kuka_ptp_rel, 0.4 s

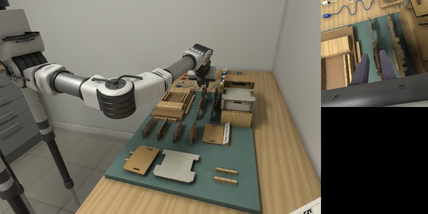R joints 36 81 -82 84 -84 60 -24, 874 184 125, 24 59 -77, 92 -38 -1, 22. Torso joints 650. Base. Camera 642 -669 481, 3 88 -47, 100 -6 -7

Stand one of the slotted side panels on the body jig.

PTP_REL {A1 -0.16, A2 -2.40, A3 -2.03, A4 -0.43, A5 -1.71, A6 -2.25, A7 -0.87}
